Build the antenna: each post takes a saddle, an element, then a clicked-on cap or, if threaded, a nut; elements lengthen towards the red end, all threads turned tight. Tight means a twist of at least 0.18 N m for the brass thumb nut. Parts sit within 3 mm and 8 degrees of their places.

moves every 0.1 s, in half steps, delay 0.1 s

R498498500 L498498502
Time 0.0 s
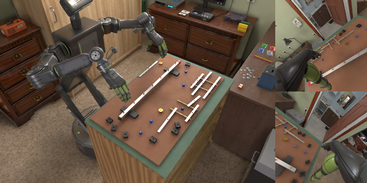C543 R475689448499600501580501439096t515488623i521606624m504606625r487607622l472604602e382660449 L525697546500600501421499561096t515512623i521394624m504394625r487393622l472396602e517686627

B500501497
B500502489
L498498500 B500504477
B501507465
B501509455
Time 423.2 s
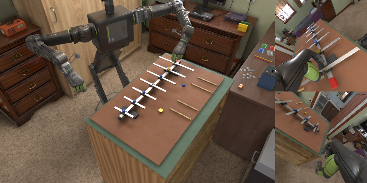C543 R410726493499600502575502434015t518526607i517568607m506543574r490540566l479539560e334679556 L567739585499600501560500580027t515474624i524432626m506432625r490459565l478461558e573678674

L505490481500484500500r500501501
L507488462500470500500
L510488443500456500500
L513492428500444498500
L514498420500436498500e513476447
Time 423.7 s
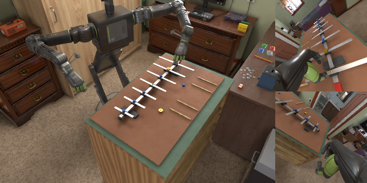C543 R410726493499600502575502434015t518526607i517568607m506543574r490540566l479539560e334679556 L569737575499600501536499593036t515479624i524427626m506427626r490460566l479461559e575676668

L513502416500434498500e512470435
L515504416498432498500e511482425
L515506416498432498500e508494413
L515508416498434500500e503492406
L514514422498438498500e496494403
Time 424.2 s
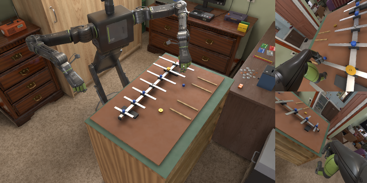C543 R410726493499600502575502434015t518526607i517568607m506543574r490540566l479539560e334679556 L573738552499600501474499597036t515479624i524427626m506427626r490460566l479461559e577671646

L512524435500444498500
L509528452500460498500
L507534470500474500500
L504530489500486500500
L502520500
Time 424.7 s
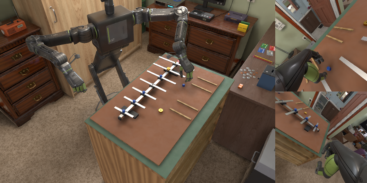C543 R410726492499600502575502434015t518526607i517568607m506543574r490540566l479539560e334680556 L576746538499600501439498579036t515479624i524427626m506427626r490460566l479461559e576674628

hold
hold
L500498502
hold
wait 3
L501498504
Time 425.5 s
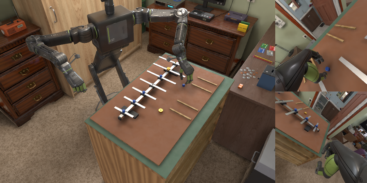C543 R410726493499600502575502434015t518526607i517568607m506543574r490540566l479539560e334680556 L576748538499600501439499579036t515479624i524427626m506427626r490460566l479461559e576675628

hold
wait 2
L500512502t500495500i500506500m500506500
L500526502
L501532504i500506500m500506500
L501530504t500497501i500506500m500506500
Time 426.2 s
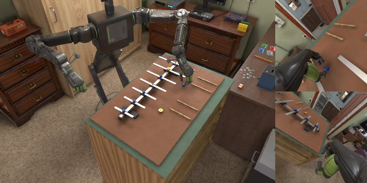C543 R410726492499600502575502434015t518526607i517568607m506543574r490540566l479539560e334680556 L576753538499600501439499579026t515474624i524433626m506433626r490460566l479461559e576677628

L500524502t500497500i500506500m500506500
L498516502t500496500i500506500m500506500
L498508502t500495500i500506500m500506500
L500504502t500495500i500506500m500506500
Lt500495500i500507500m500506500
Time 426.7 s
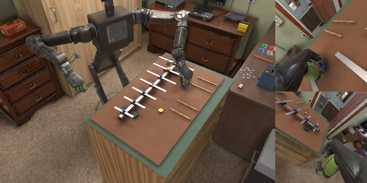C543 R410726493499600502575502434015t518526607i517568607m506543574r490540566l479539560e334680556 L576757538499600501439499579013t515470625i524442626m507442626r490460566l479461559e576679627

L500500502500498500500t500496499i499503499m500502499
Lt501490497i498504498m499503497r500500498l500500499
L501500504500500500500t502484495i498506497m499505496r500500497l500500497
L501498504500502500500t502484495m499506497r500500497
L500494502i498509497m500507497r500500497l501500497
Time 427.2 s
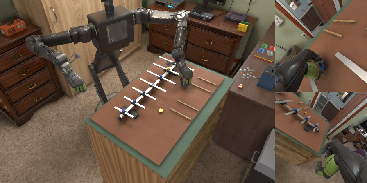C543 R410726492499600502575502434015t518526607i517568607m506543574r490540566l479539560e334680556 L576758538499600501439499579010t515468624i524443626m506443625r490460563l479461557e576680627

L500490502r500500497
L500482502r500500497l501499498e500488502
L498466502r500500497l500500498e501480506
L496452503e502476510
Re500504500 L488444500500504500500r500499497l500500498e499470506
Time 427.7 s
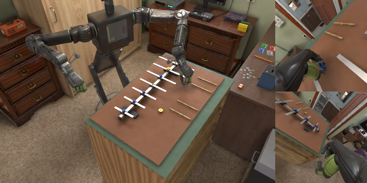C543 R410726492499600502575502434015t518526607i517568607m506543574r490540566l479539560e334678556 L576751538499600501439499579010t515468624i524443626m506443625r490460559l479460554e576676628

L473438497500512500500
L444448492500524500500
L418460485500534500500m500506498r499499499l500499499
L397474480500542500500e491484475
L384480478500548500500e487484464
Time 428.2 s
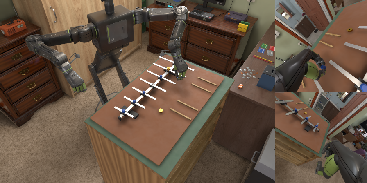C543 R410726493499600502575502434015t518526607i517568607m506543574r490540566l479539560e334679556 L558739534500600501461499592010t515468624i524442626m506443625r490459557l478459552e575669626

L380482479500550500500t501485495r500498499l500499499e484484458
L380484479498548502500e481490453
L389486482498544502500e482492457
L402488485500540500500
L429490489500530500500
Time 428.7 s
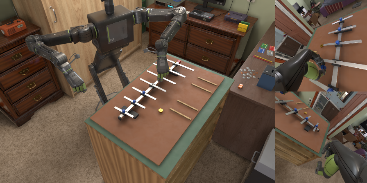C543 R410726492499600502575502434015t518526607i517568607m506543574r490540566l479539560e334679556 L527735528500600501504499600010t515468624i524442626m507443626r490457556l478458551e570666613

L456492494500518502500
L482496499500508502500
hold
L501498504
hold
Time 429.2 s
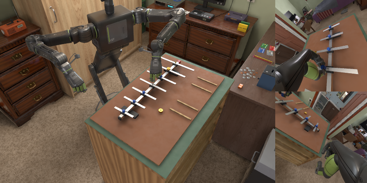C543 R410726493499600502575502434015t518526607i517568607m506543574r490540566l479539560e334679556 L521734527500600501512499599010t515468624i524442626m507443626r490457556l478458551e568666610

hold
L500504502
L502510500
L502520500498502500500
L500526502
L501526504
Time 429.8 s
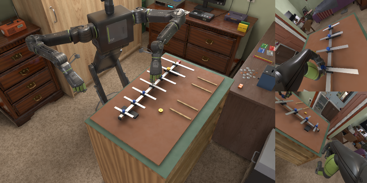C543 R410726492499600502575502434015t518526607i517568607m506543574r490540566l479539560e334679556 L521738526499600501513499599010t515468624i524442626m507443626r490457556l478458551e568669610

L500524502
L500516502
L500510502
Le497496496
hold
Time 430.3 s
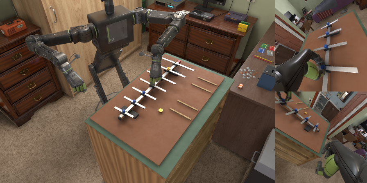C543 R410726493499600502575502434015t518526607i517568607m506543574r490540566l479539560e334679556 L521743526499600501513500599010t515468624i524443626m507444625r490457556l478458551e568671609

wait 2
Lt500492498i499504498m500503498
Lt500499500i500500501m500500501
Lt500502500i500498500m500498500
L501496504t500504500i500496500m500496500
L501490504t500505499i500490499m500491499r500501502l500501501
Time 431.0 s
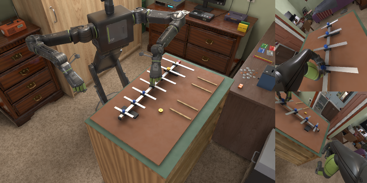C543 R410726492499600502575502434015t518526607i517568607m506543574r490540566l479539560e334679556 L521743526499600501513499599015t515471624i524441626m507441625r490457556l478458551e568671609

L500482502t500504500i500492499r500500504l501503503
L501478504t500499500i500496499m500496500r500501503l500501504
L499478504i500501500r500502506l500501503
L499484504l500499504
Lr500499503l501501504
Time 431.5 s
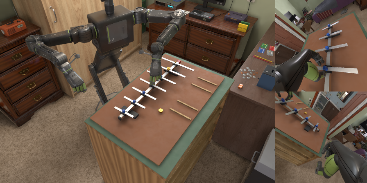C543 R410726493499600502575502434015t518526607i517568607m506543574r490540566l479539560e334679556 L521738526500600501513500599022t515472624i524435625m507435625r490460563l478460556e568668610

Lr500500502l501501504
Lr500500502
L500498502t500496500i500505500m500505500r500501502
L499500496
L498500490t500496500i500506500m500505500
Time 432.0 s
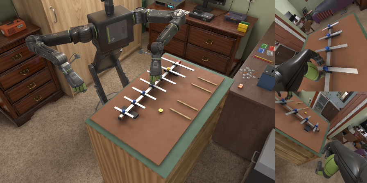C543 R410726493499600502575502434015t518526607i517568607m506543574r490540566l479539560e334679556 L521739526500600501513499599015t515469624i524439626m507438625r490460566l479461559e568669609

L499500492t500496500i500506500m500505500
L500500498t500496500m500505500
L500500502500500500500t500496500
L503500504t500497499i499502499m500502499
L503502504t501490497i499506498m499505498r500500498l500499498
